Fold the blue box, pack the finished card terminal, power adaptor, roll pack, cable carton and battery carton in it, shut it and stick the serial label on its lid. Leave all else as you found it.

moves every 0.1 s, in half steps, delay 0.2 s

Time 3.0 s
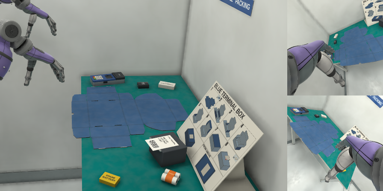C527 R424629514500600500586500551096t515488623i521606624m504606625r487607622e371636463 L401613599500600500414500449096t515512623i521394624m504394625r487393622e337583646

B561482453
B563481451
L502500500 B563481451
B560482454
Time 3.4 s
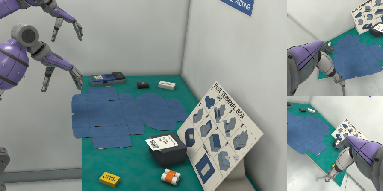C527 R446629500500600500593500537096t515488623i521606624m504606625r487607622e384636458 L437613587500600500407500463096t515512623i521394624m504394625r487393622e375583644

B556483457
B549485462
B543488467
B534491474
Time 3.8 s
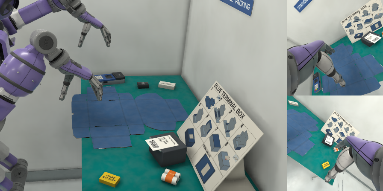C527 R460630487500600500597500526096t515488623i521606624m504606625r487607622e395636452 L461613575500600500404500474096t515512623i521394624m504394625r487393622e411583637

B523494482
B512496490
hold
hold
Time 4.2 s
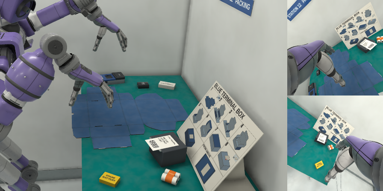C527 R467630479500600500598500520096t515488623i521606624m504606625r487607622e400635449 L474613567500600500402500480096t515512623i521394624m504394625r487393622e427583633

hold
hold
hold
hold
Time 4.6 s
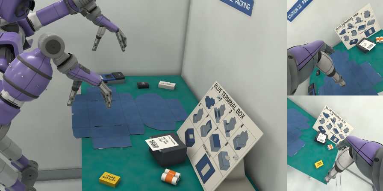C527 R466629480500600500598500520096t515488623i521606624m504606625r487607622e399635449 L473613567500600500402500480096t515512623i521394624m504394625r487393622e427583633

hold
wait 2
L499504496496500501500
L498510488490502503500
L495516478485502506500e505510505
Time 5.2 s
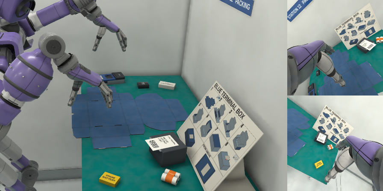C527 R466629480500600500598500520096t515488623i521606624m504606625r487607622e399635449 L473613567500600500402500480096t515512623i521394624m504394625r487393622e427583633

L492522469477502509500
L489526461469502512500e506522511
L484530454462500515500e506528515
L477524447454500518500e508530517
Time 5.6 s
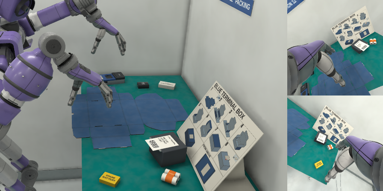C527 R466629480500600500598500520096t515488623i521606624m504606625r487607622e399636449 L471617561494599485402492482096t515512623i521394624m504394625r487393622e429587634

L470522437447498525500e509536519
L465520436444496532500e509544519
L461512433436492539500e509554521
L457494433431490545500e505554524
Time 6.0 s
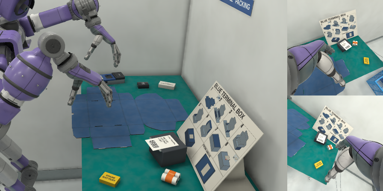C527 R466630480500600500598500520096t515488623i521606624m504606625r487607622e399636449 L464623545477582447407466489096t515512623i521394624m504394625r487393622e430595638

L454482440428488552500e503560526
L457468449425484560500e501562526
L464456458423480571500e499570526
L474440473422480579500e495570527
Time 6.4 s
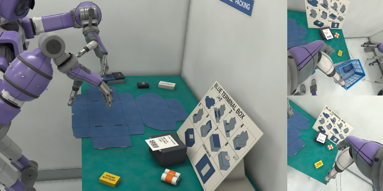C527 R466630480500600500598500520096t515488623i521606624m504606625r487607622e399636449 L455619532462539416423436505096t515512623i521394624m504394625r487393622e431607643

L489434493422480585500e489572526
L508432513422478595500e485578526
L524438531422480597500e481576525
L543452551421482601500
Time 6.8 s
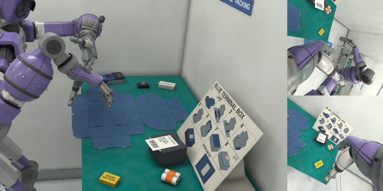C527 R466629480500600500598500520096t515488623i521606624m504606625r487607622e399635449 L451602527477464410468415542096t515512623i521394624m504394625r487393622e429622649

L559468569421482605500
L570492584423484605500
L575516595421484605500
L578546605419484605500e458572520
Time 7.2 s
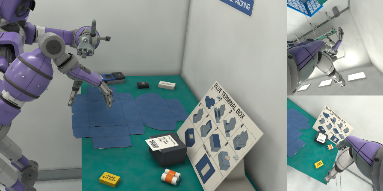C527 R466629480500600500598500520096t515488623i521606624m504606625r487607622e399635449 L464591540536424446516448584096t515512623i521394624m504394625r487393622e424638654

L570574606421482601500
L558596605422480597500e454562516
L546618603424476595500e454554516
L529634601425472591500e451552514
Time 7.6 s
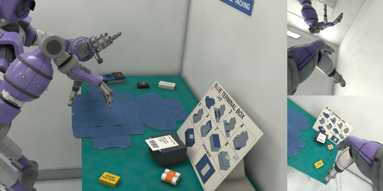C527 R466629480500600500598500520096t515488623i521606624m504606625r487607622e399635449 L482604565590458493517521596096t515512623i521394624m504394625r487393622e414652658

L513642595430468584500e451548510
L495644587436464579500e453542508
L481650583438460579500e452538506
L470648577443458574500e456536504
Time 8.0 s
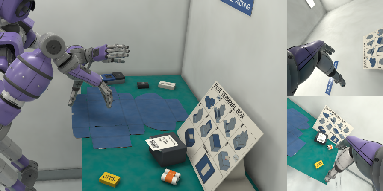C527 R466629480500600500598500520096t515488623i521606624m504606625r487607622e399635449 L487640590592535520461566564096t515512623i521394624m504394625r487393622e403662661

L459642570449456571500e460532501
L452630561455456569500
L448614551460458564500e471524494
L451594539467462555500
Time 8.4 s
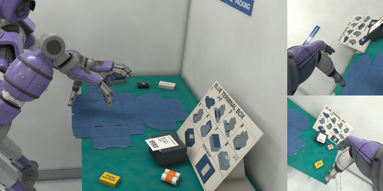C527 R466629480500600500598500520096t515488623i521606624m504606625r487607622e399635449 L478670604558579520419553524096t515512623i521394624m504394625r487393622e394670662

L456576530474468548500
L462556519481476539500
L466544515484480530500
L473532512487484524500
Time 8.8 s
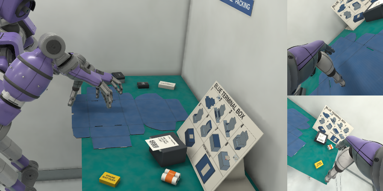C527 R466629480500600500598500520096t515488623i521606624m504606625r487607622e399635449 L466690611518598508402519491096t515512623i521394624m504394625r487393622e389674660

L481522509490490519500
L488514504495494511500
hold
hold
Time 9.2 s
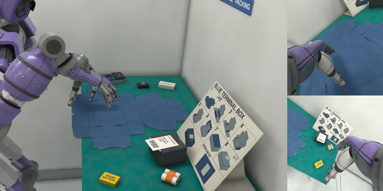C527 R466629480500600500598500520096t515488623i521606624m504606625r487607622e399635449 L460696613501600500402501480096t515512623i521394624m504394625r487393622e387675660

L500500500
Rt507504501i500503499m500501500
Rt537526501i501509496m500509499r500504499
Rt558557487i503525486m500522495r499513495
Rt552583467i505531479m500539482r496528485
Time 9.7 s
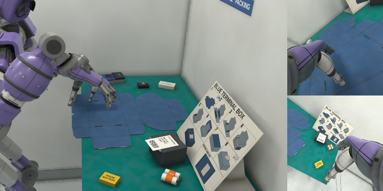C527 R466629480500600500598500520096t519490624i521607624m504607625r487607622e399635449 L460697613500600500402500480096t515512623i521394624m504394625r487393622e387675660

Rt512590453i505530475m500536479r495531480
Rt487564463m501520487
Ri501506493m501509492r498511489
Rt488510495i500503496m500504496r500505495
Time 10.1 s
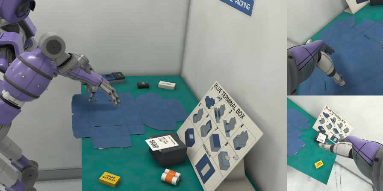C527 R466629480500600500598500520046t577582586i526639602m504647608r483637605e399635449 L460697613500600500402500480096t515512623i521394624m504394625r487393622e387675660

Rt492505498r500503497
Rt494503499m500502498 L498506500500500502500
L498516498e497498504
Rt498501499 L498522498
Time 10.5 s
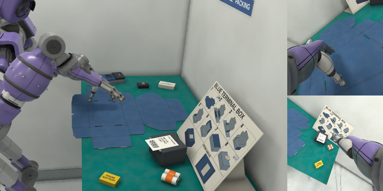C527 R466629480500600500598500520029t557603575i526641601m504653602r482645598e399635449 L460697613500600500402500480096t515512623i521394624m504394625r487393622e387675660

L500524502
L500524502498500502500
L500524500
L500526500
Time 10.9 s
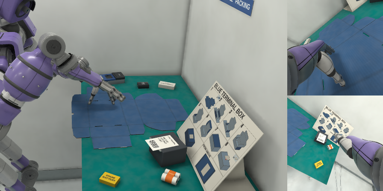C527 R466629480500600500598500520028t555604574i526641601m504654602r482645598e399635449 L460702613499600500402499480096t515512623i521394624m504394625r487393622e385676660

L498526500
L498518500
hold
hold
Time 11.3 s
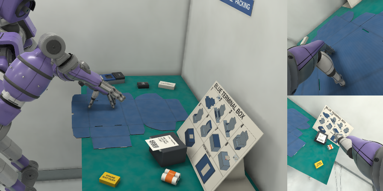C527 R466629480500600500598500520028t555604574i526641601m504654602r482645598e399635449 L460707613499600500402499480096t515512623i521394624m504394625r487393622e383677660

hold
R505522505502490498500 L492504497
R508542511504478497500 L485504492
R508548511504474497500 L483504490
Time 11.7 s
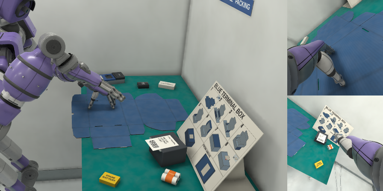C527 R467631480501600501597499523028t555604574i526641601m504654602r482645598e399638449 L459707613500600500402500479096t515512623i521394624m504392625r487393622e383677660

R509546509503476496500 L482504488m501504501
R512546513505474495500 L482506488m501505502
R514544516506474497500 L482506488
R516542516504476497500 L482504488m501507502
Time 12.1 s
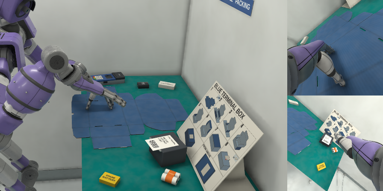C527 R469640482503600503592496540028t555604574i526641601m504654602r482645598e398647452 L456707611500600500402500479096t515512623i521394624m504390624r487393622e381678659

R516544514503476496500 L482504488m501509502
R514546514505476495500 L484504488
R514548516506474497500 L482504486m501509501
R518550516504476497500 L482504486
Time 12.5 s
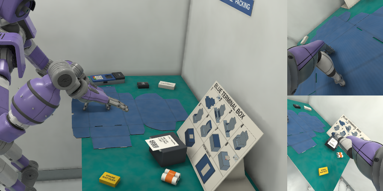C527 R472650486504600508582492556028t555604574i526641600m504654602r482645598e398653455 L453707609500600500402500479096t515512623i521394624m504391625r487393622e380679658

R518550516503476496500 L484504486m500508501
R518550518505476495500 L484504486499502504500
R520548517505476495500 L484504484
R523548519504474497500 L484504482
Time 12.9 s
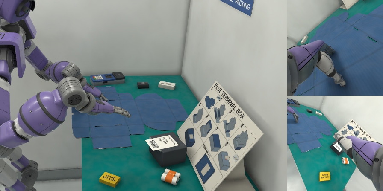C527 R476661490505599512570488571028t555604574i526641600m504654602r482645598e398657458 L450707606500600500402500479096t515512623i521394624m504394625r487393622e379680657

R523546521504474497500 L485504482
R523544523505476495500 L486506484500502502500
R523546521505476495500 L486506486m501504501e502502498
R523548523503474496500 L484504484m502503501
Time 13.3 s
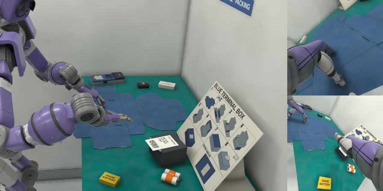C527 R481673495504598517552483584028t555604574i526641600m504654602r482645598e403660461 L447707602500600500402500480096t515512623i521394624m503396625r487393622e379682655

R525548525503476496500 L486504484
R525548525503476496500 L486504484499502504500
R526552527504474497500 L486504484m501503501
R528550529506476497500 L488504483
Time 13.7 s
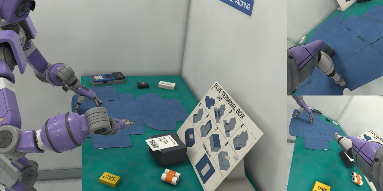C527 R486682500504598520537480591028t555604574i526641600m504654602r482645598e410662466 L444707600500600500402500481096t515512623i521394624m504395625r487393622e379682654

R528548527505476495500 L490506483
R526548529503476496500 L487506481m501503501
R526546529503476496500 L487504479
R526548531503474496500 L489504479
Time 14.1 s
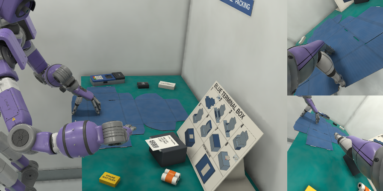C527 R492694507502597525516475595029t555604574i526641600m504654602r482645598e420664475 L442707596500600500402500481096t515512623i521394624m504393625r487393622e379684651

R526542529503478496500 L491506481
R517526520502486498500 L494506489
L497506494499502504500
hold
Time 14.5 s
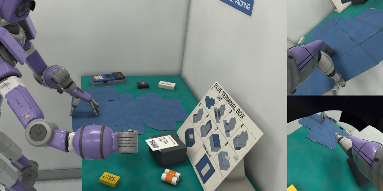C527 R497703513500596528501472596029t555604574i526641600m504654602r482645598e429662483 L441707593500600500402500481096t515512623i521394624m503393625r487393622e379685649

hold
Lm503505501
hold
Lt519502499
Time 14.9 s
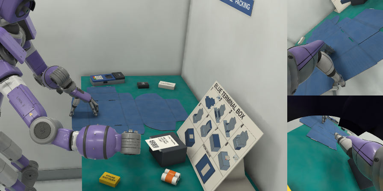C527 R497703513500596528500472596029t555604574i526641600m504654602r482645598e429662483 L440707593500600500402500481096t515512623i521394624m503393625r487393622e379685649

hold
Lt519501498
Lt519500497
Lt516500497
Lt513500497
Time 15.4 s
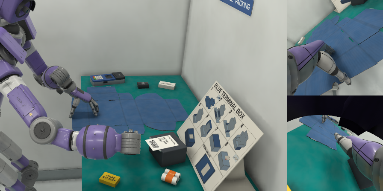C527 R497703513500596528500472596029t555604574i526641600m504654602r482645598e429662483 L440707593500600500402500481096t538514621i521394624m504393625r487393622e379685649

Lt516499495
Lt517498494
Lt516498493
Lt516498492
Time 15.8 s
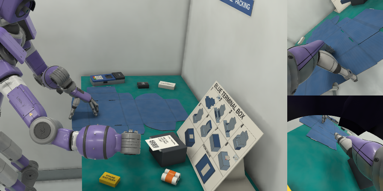C527 R497703513500596528500472596029t555604574i526641600m504654602r482645598e429662483 L440707593500600500402500481096t559513616i521394624m504394625r487393622e379685649

Lt513498493
hold
Lt509498495
R482500498500502500500 L498502500t509498494
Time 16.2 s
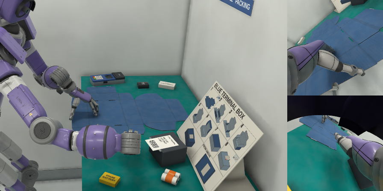C527 R497703513500596528500472596029t555604574i526641600m504654602r482645598e429662483 L440707593500600500402500481096t575511608i521394624m504394625r487393622e379685649

R447500493502504500500 L499496506501504504500t510497493
R422502490502506500500 L502492512500506502500t512496490
R415502495502506500500 L504488514498504502500t510497492
R415504499504506501500 L506486513498504502500t509498493
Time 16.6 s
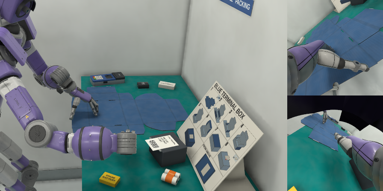C527 R490703512501596528502472596029t555604574i526641600m504654602r482645598e418667477 L440706593499600500401499483096t586508601i521394624m506397626r487393622e380684650

R419504499504506501500 L506488513t508497493
R423504500504506499500 L506492513500504500500t511495489
R426504502502506500500 L506496515500504500500t512494487
R428504507502506502500 L506498515500504500500t511494486
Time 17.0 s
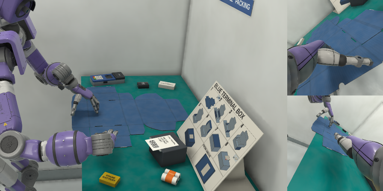C527 R472704512503596529507470595029t555604574i526641600m504654602r482645598e398672469 L442704596498600500401498486093t598504590i521394624m506398626r487393622e380683653

R429502511504506501500 L508500515500504500500t510493485
R431504513504506501500 L510500517500506500500t509493484
R433510513502506502500 L511500519500506500500t508493484
R437510514502504500500 L508500517500506500500t507493485e501484522
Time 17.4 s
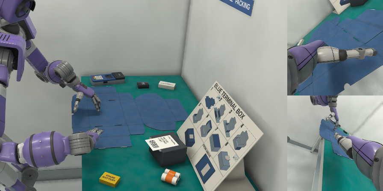C527 R455704513504595531512469594029t555604574i526641600m504654602r482645598e380674468 L443703600498600500401498489085t612496572i521394624m506398626r487393622e379681656

R438510518502504500500 L511500519t505493486
R442508518502506502500e434506521 L510500517500504500500t504494488
R444508515502506502500 L510502517500506500500
R444508517504506499500 L513500519500506500500
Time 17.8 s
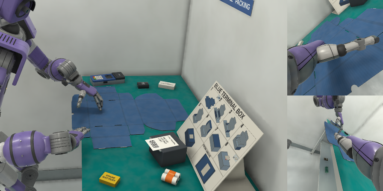C527 R440706517506594532516467593029t555604574i526641600m504654602r482645598e365675471 L446703604498600500400498494075t621486552i521394624m506398626r487393622e379678661

R446512521506506499500 L511500519500506500500
R445522525506506499500 L510500517
R444534532508506499500 L510500515500504500500
R444546536510506499500 L508500515500506500500
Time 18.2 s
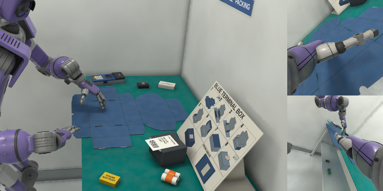C527 R428709522508593535521464591029t555604574i526641600m504654602r482645598e350674477 L448703608498600500400498498074t622485548i521394624m506398626r487393622e378675664

R452554537510506497500 L508500513500506500500
R465556541508504497500 L506500513500506500500
R482554545508502499500i500500499 L508500511500506500500
R500550548506502499500 L507502509500504500500
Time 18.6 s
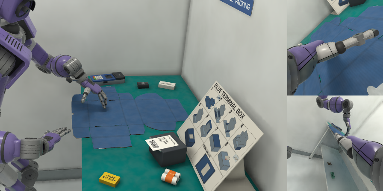C527 R418718529511591541524458588029t555604574i526642600m504654602r482645598e338675487 L450703611497600500400497502074t622485548i521394624m506398626r487393622e378673667

R515544551506502499500 L505504505
R521528552504500499500i500501499 L503508506500502500500
R521510554i501505494e521518509 L503514506
R521500556i501504495e524514499 L503518504
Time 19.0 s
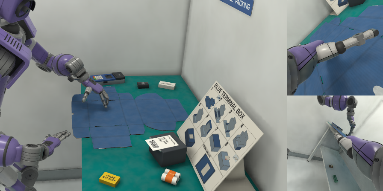C527 R419729540512588545524453585028t555604574i526639602m504654602r482645598e341680494 L451704612498600500400498504074t622485548i521394624m506398626r487393622e377672668

R526496559 L500520502
R525496549i500502497 L500516500
R513498524 L498516500
Rr499501498
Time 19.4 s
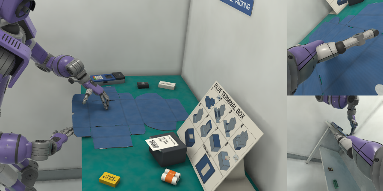C527 R424729553512588545524453585028t555604574i526641601m504654602r483644598e346684496 L452707613499600500400499505073t622485548i521394624m506399626r487393622e376673668

hold
hold
R498486500 L500508500500500512500
R494476499498500500500 L502504500501500520500
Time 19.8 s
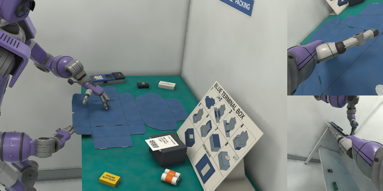C527 R425729554512589545524453585028t555604574i526640601m505654602r482644598e347684496 L452707613500600500400500505073t622485548i521394624m506399625r487393622e376673668

R494472499496500501500r501501499 L504502499501500522500
R496470499496500501500 L502500500501500522500
R500470500496500499500 L502500500501500522500
R504472501496500499500r501503496 L502502502501500522500
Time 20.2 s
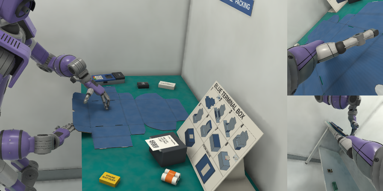C527 R424725554512590543525456586028t555604574i526640601m505654602r481643600e345683495 L452705613491600501401491505073t622485548i521394624m506399625r487393622e382672667

R504470501494500501500r501504495 L502502502499500522500
R504468501494500501500 L500502502501500522500
R508470503496498501500r501506493 L498506500500500516500
R514472502496498501500r500507493
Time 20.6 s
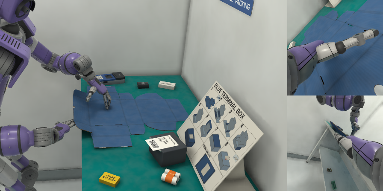C527 R424719554511592539526460588028t555604574i526640601m505654602r483641601e346682493 L453703613479598501402479505072t622485548i521394624m506400625r487393622e388671665

R517472504494500501500
R517474506494500499500r500506493
R521476505496500499500r498505493
R523480503496500501500r497507491e529512504
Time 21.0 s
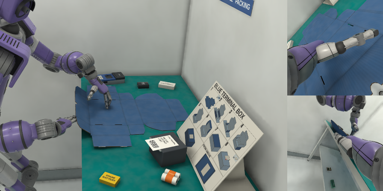C527 R427713554509593534526464590028t555604574i526640601m505654602r485643600e351684492 L453702613477597501403477505073t622485548i521394624m506399625r487393622e388671664

R525480503496500501500r496507490
R525480503496500501500r495508489
R525482505496500501500r495508489
R525484507496502501500r494508488
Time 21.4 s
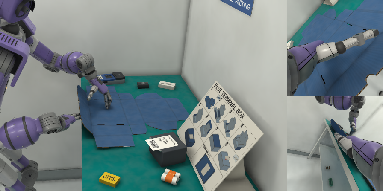C527 R431710554508595531526468591028t555604574i526640601m505654602r485642601e357686492 L453702613477597501403477505074t622485548i521394624m507397625r487393622e388671664

R525488507496502501500r494508487
R527492507496500501500r494508487
R529496504494500503500r495507488
R527496503r496506489
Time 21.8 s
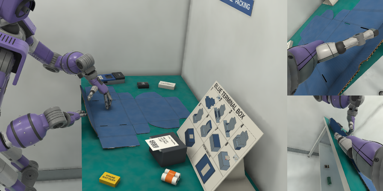C527 R435707555508596527526472593028t555604574i526641601m505654602r483644599e365688492 L453703613476597501403476505076t622485548i521394624m507394625r487393622e388671664

R516498502498502500500r496505490
Rr497502494
Rr497504490
Rr498503491
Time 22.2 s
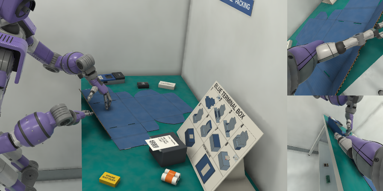C527 R440706555507597524527475593028t555604574i526641601m505654602r481647596e370689492 L453703613476597501403476505075t622485548i521394624m506395625r487393622e388671664

Rr498504491
Lt498503507m498499500
R496502503502504500500r499504495 L500488500500508502500t483516535m497499500
R487506506504508499500 L502466502499516496500t458525557m497499500
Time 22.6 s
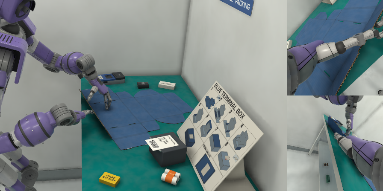C527 R440706555507597524527476593028t555604574i526641601m505654602r481646592e370689492 L453703613476597501403476505075t622485548i521394624m506395625r487393622e388671664

R481510507504510497500r500503499 L506452501497522492500t428524561m498499500
R478510505502510498500r501501502 L506450499497524490500t412513543m499500500
R478512505502510500500r502497507e454496520 L508460501499524490500m501500500
R479512507504510499500 L510472503499522490500
